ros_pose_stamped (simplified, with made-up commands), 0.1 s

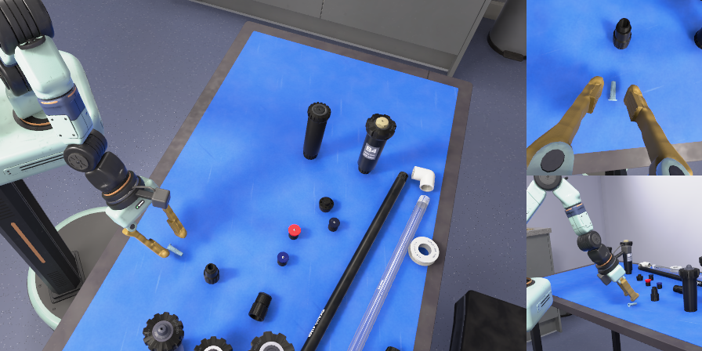R 190 -316 46, 35 -45 -82, -88 -46 -12, 30. Camera 149 -726 828, 27 50 -82, 91 -42 5
pose: {position: {x: 0.1904, y: -0.3162, z: 0.0460}, orientation: {x: 0.808, y: -0.509, z: 0.279, w: 0.101}}
gripper: {position: 0.0302}

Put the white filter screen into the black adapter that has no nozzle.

pose: {position: {x: 0.1898, y: -0.3144, z: 0.0307}, orientation: {x: 0.843, y: -0.458, z: 0.256, w: 0.116}}
